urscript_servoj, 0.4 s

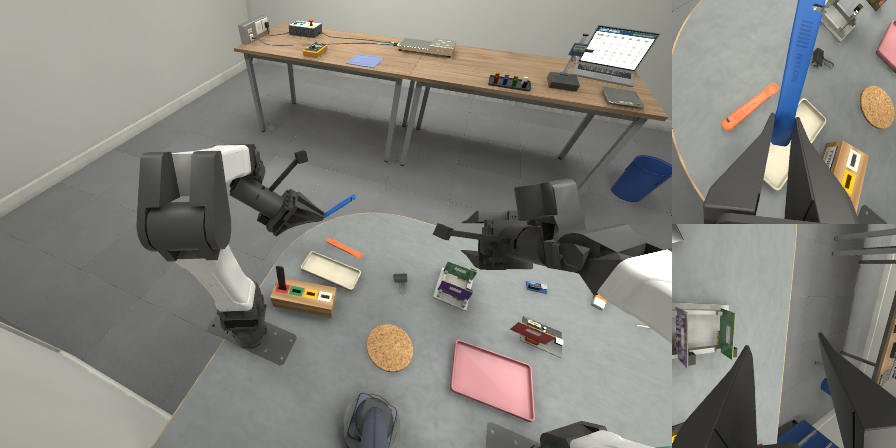R joints 36 -16 118 36 101 100, 355 -73 188, 65 23 -72, 67 28 69, 56. L joints -25 -5 124 70 40 95, 327 249 151, 23 -74 -63, -86 -46 23, 17. Camera -88 31 643, 61 26 -75, 39 -92 0
servoj([0.6310, -0.2816, 2.0578, 0.6247, 1.7661, 1.7411]) # right
rq_move(65) # right
servoj([-0.4365, -0.0788, 2.1656, 1.2230, 0.6996, 1.6513]) # left
rq_move(198) # left

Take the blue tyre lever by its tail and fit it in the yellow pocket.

servoj([0.7579, -0.1931, 1.9876, 0.4983, 1.7893, 1.5646]) # right
rq_move(78) # right
servoj([-0.4905, -0.1278, 2.2079, 1.2752, 0.6472, 1.6517]) # left
rq_move(214) # left
